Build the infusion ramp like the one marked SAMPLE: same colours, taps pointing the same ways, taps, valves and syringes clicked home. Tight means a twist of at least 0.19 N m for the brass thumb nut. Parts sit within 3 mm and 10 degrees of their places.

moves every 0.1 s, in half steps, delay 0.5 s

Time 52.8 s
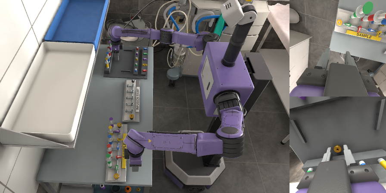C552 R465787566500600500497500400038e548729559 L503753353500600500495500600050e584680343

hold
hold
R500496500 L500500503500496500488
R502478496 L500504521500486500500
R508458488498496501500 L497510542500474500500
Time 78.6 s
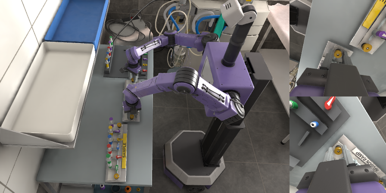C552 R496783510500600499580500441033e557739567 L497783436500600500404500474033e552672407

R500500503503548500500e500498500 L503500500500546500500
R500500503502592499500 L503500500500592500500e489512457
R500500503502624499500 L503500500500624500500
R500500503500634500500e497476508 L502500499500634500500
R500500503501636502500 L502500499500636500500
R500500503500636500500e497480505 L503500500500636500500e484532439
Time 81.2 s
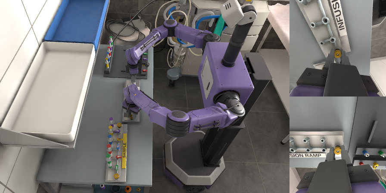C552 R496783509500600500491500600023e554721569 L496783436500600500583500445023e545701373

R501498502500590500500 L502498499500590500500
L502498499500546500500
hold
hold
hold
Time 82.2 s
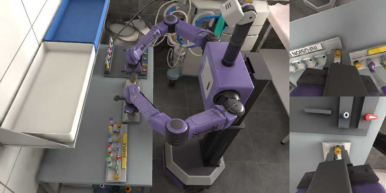C552 R496783509500600500598500521023e553714569 L496783436500600500456500410023e545711370

R500500500500430500500 L500500500500430500500
R500500500500390500500e501524502 L500500500500390500500e500478506
R500498500500370500500 L500498500500370500500
R500500500500366500500e501526502 L500498500500366500500e499472508
R500500500500364500500 L499498498500366500500
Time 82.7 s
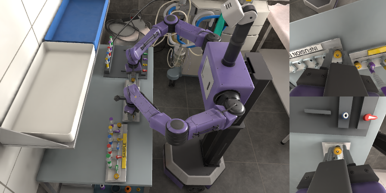C552 R496783510500600500598500521033e554714569 L497783436500600500455500410033e545711370

R500502500500364500500e503526500 L500500500500366500500e499470514
R500500500500364500500 L500500500500366500500
R500500500501366502500e503524500 L501500502500364500500e500468516
R500500500501366502500 L500498500500364500500
R500500500500366500500e500522497 L500500500502364499500
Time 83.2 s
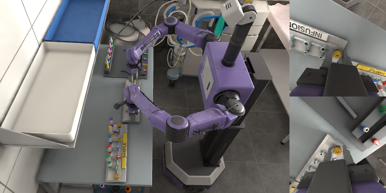C552 R496783510500600500557500582033e554718569 L497783436500600500529500404033e545706371

R500498500500366500500e500520497 L500500500500366500500
R500500500500366500500e504528499 L500500500500366500500
R500500500500364500500 L500498500500366500500
R500500500500364500500e503522497 L500498500500366500500e505462527
R500500500501364502500 L502500499502366499500
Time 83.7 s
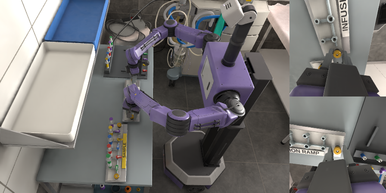C552 R496784510500600500457500590033e554723570 L497784436500600500597500477033e545699374

R502500499501366502500e503522497 L502500499502366499500e506466532
R502500499501366502500 L500500500500366500500
R500500500500366500500e505524496 L500498500500364500500e509464540
R500500500500366500500 L500498500500364500500
R501500502500366500500e503526495 L500498500500366500500e510466542
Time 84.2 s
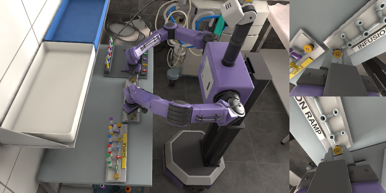C552 R496783510500600500400500508033e555728569 L497783436500600500569500573033e546690380

R500498500500364500500 L500500500500366500500
R500500500500364500500e505526493 L500500500500366500500
R500500500500364500500 L500500500500366500500
R500500500500366500500e505526493 L500500500500366500500e514476552
R500500500500366500500 L500498500500366500500
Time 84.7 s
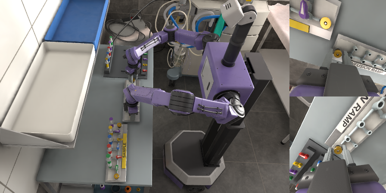C552 R496784510500600500443500418033e555732568 L497783436500600500471500596033e547681389

R500500500500390500500 L500498500500390500500
R500500500500434500500e503512497 L500500500500436500500
L500500500500476500500
hold
R500500500500500500467 L502500499500500500467
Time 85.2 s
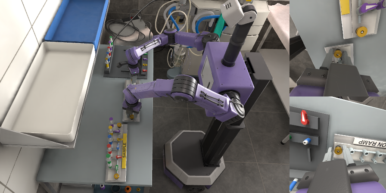C552 R496783510500600500543500410033e556737567 L497784436500600500403500523033e550675401

hold
hold
hold
R498498501501526502500 L503500500500526500500
R498498501501570502500e498488504 L503500500500570500500e491510465
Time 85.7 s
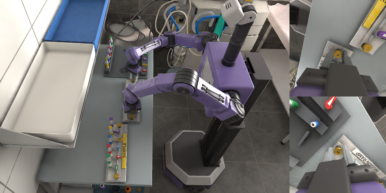C552 R496784510500600500581500441033e557740566 L497783436500600500404500474033e552673407

R498498501500612500500 L503500500500612500500
R498498501500632500500e498482507 L503500500500632500500
R500498503500636500500 L503500500500636500500
R500498503500636500500e498480507 L503500500502636499500e486530438
R500498503500636500500 L503500500502638499500
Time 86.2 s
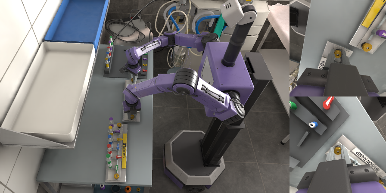C552 R496784509500600500576500435023e557740566 L496783436500600500402500481023e552673406

R500498503500638500500e497480505 L503500500502638499500e485540441
R500498503501638502500 L503500500500638500500
R500498503502638499500e497480503 L503500500500636500500e488542450
R500498503502636499500 L503500500500636500500
R500498503500638500500e497480503 L503500500499636498500e491544457
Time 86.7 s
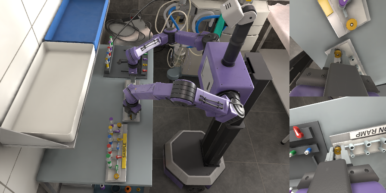C552 R496784509500600499488499401023e556735568 L496783436499600500430500571023e549677395

R500498503500638500500 L503500500499638498500
R500498503502638499500e497478503 L503500500499638498500
R500498503502636499500e494478500 L503500500500638500500
R500498503500636500500 L503500500500636500500
R500498503500638500500e498480501 L503500500500636500500e496542474
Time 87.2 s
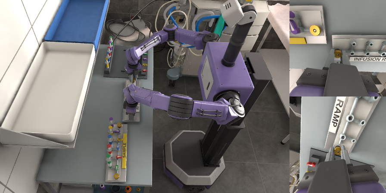C552 R496784509500600499408500461023e555730569 L496784436500600500527500596023e546685384

R500498503500638500500 L502500499500638500500
R500498503500638500500e498482501 L502500499500638500500e497540479
R500498503500636500500 L502498499500638500500
R500498503500636500500e498480501 L502498499500636500500e498540483
R501498502500636500500 L502498499500636500500
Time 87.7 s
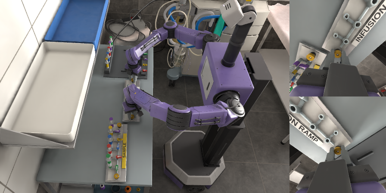C552 R496784509500600500420500560023e555726569 L496784436500600500597500525023e545694377

R501498502500638500500e498480501 L502498499500636500500e500538484
R501498502500638500500 L502498499500636500500
R501498502500638500500e500482500 L502498499500636500500e502532487
R501498502500636500500 L502498499500636500500
R501498502500610500500 L502498499500610500500e500526494
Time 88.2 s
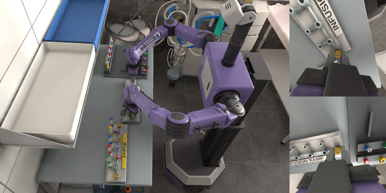C552 R495784509500600500511500599023e554721569 L496784436500600500570500429023e545702373

R501498502500566500500 L502498499500566500500
hold
hold
hold
R501498502500498500510 L503500500500500500510
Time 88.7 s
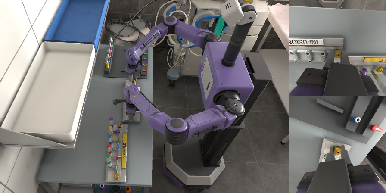C552 R496784509500600500592500539023e554716569 L496784436500600500473500404023e545710370

R500498503500492500500 L503500500500492500500
R501500502500454500500e501512502 L503500500500452500500e502492499
R500500500500408500500 L500500500500408500500
R500502500500376500500e503526503 L500500500500376500500e500474506
R500500500500366500500 L500500500500368500500
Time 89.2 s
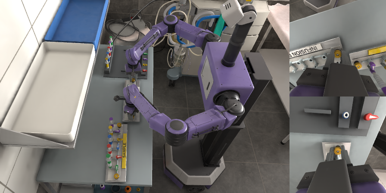C552 R496784509500600500598500521025e553714569 L496784436500600500455500411026e545712370

R500502500500366500500e501526502 L500500500500366500500e499472508
R500500500500366500500 L500498500500366500500
R500500500500366500500e504528502 L500500500500364500500
R500500500500364500500 L500498500500364500500e500464516
R500500500500364500500 L500500500500364500500
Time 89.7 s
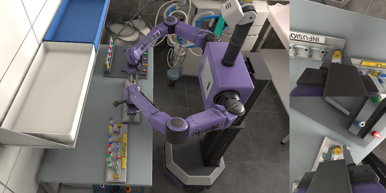C552 R495784510500600500572500569033e554716569 L497784436500600500509500400033e545709370

R500500500501364502500 L500498500500366500500e502466517
R502498499501366502500 L500498500500366500500
R502500499500366500500e503522497 L500500500502366499500e501466523
R500500500500366500500 L500500500502366499500
R500500500500366500500e503526497 L500500500502366499500e504464526
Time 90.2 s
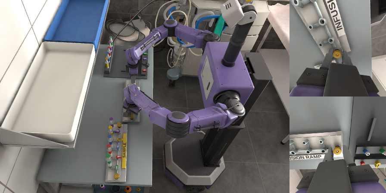C552 R495784510500600499477500597033e554722570 L497784436500600500591500458033e545701373

R500500500501364502500 L500498500500366500500e504464529
R500500500501364502500 L502500499500364500500
R500500500500364500500e503522497 L502498499500364500500e506462534
R500498500500366500500 L500500500500366500500
R502500499500366500500e505524496 L500498500500366500500e509466540
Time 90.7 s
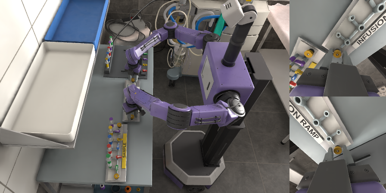C552 R496784510500600500404500529033e555726569 L497784436500600500582500557033e545693378

R500500500500366500500 L500500500500366500500
R500500500500366500500e503524495 L500500500502366499500
R500500500500366500500 L500500500500366500500
R500500500500364500500e505526493 L500498500500366500500e512470550
R500500500500364500500 L500498500500366500500
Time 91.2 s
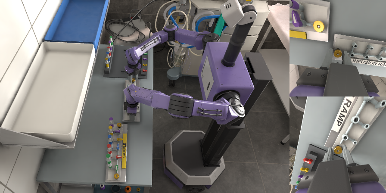C552 R496784510500600500427500431033e555731569 L497784436500600500492500600033e547684385

R500500500498366501500e505526493 L501500502500366500500
R500500500498374501500 L500500500500372500500
R502500499500412500500 L500498500500412500500
R500498500501456502500 L500498500501456502500
hold
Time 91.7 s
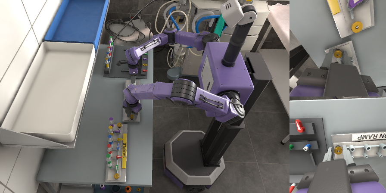C552 R495784510500600500523500403033e556736568 L497784436500600500410500543033e549677396

R502500499500498500495 L502502499500500500495
hold
R500500500500500500495 L500500500500502500495
hold
R498500501500502500495 L501500502500500500495
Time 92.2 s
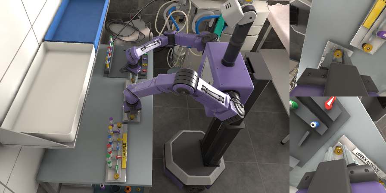C552 R496784510500600500580500441033e556739566 L497784436500600500404500474033e552673406

hold
R498500501500508500495e502504499 L501500502500508500495
R498500501500546500500e501500502 L501500502500546500500e493506474
R498500501500590500504 L501500502500592500500
R498500501500624500500e498482507 L501500502500624500500
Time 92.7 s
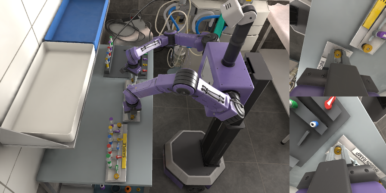C552 R496784510500600500581500441024e557739567 L497784436500600500403500474024e552673406

R498500501500634500500 L501500502500634500500e484526439
R500500503500638500500 L501500502500636500504
R500500503500638500500e498478507 L503500500500636497500
R500500503500638500500 L503500500500636497500
R500500503500636500500e497480505 L503500500499636498500e488540447
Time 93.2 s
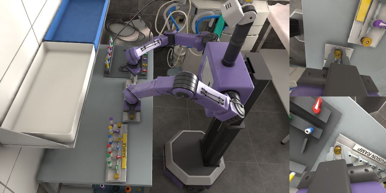C552 R496784509500600500557500418023e556739567 L497784436500600500400500507023e551674403

R500500503500636500500 L503500500500636500500
R500500503500636500500e498484504 L503500500500636500500
R500500503502638499500 L503500500499636498500
R500500503502638499500e497482503 L503500500499636498500e493542461
R500500503502638499500 L503500500499638498500
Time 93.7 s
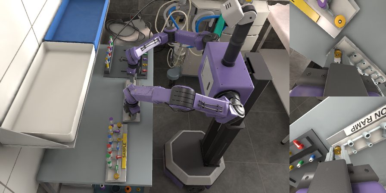C552 R496784509500600499457500410023e556734568 L497784436500600500456500590023e548680391

R501500504500636500500e497480503 L503500500500636500500
R501500504500636500500 L502498499500636500500
R501500504500636500500e498482501 L502498499500636500500e498542470
R501500504500638500500 L502498499500636500500
R501498504500638500500e497482500 L502498499500636500500e497544476
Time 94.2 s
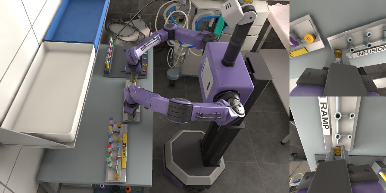C552 R496784509500600499400500491023e555729569 L497784436500600500555500583023e546688381

R501498504499638498500 L502498499500636500500
R501498504499636498500e496480498 L502498499498636501500
R503498503499636498500e498478501 L502498499498634501500
R503498503500638500500e496480498 L502498499498634501500
R501498502500638500500 L502498499500636500500
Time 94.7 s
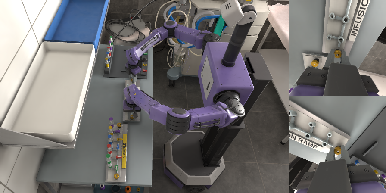C552 R495784509499600500443500582023e555724570 L497784436500600500600500493023e545697375

R501498502500640500500e499480498 L502498499500638500500e501522492
R500498503500640500504 L502498499500638500504e499528493
R501498502500632500504 L502500499500630500504
R501500502500590500500 L502500499500590500500
L500500500500544500504
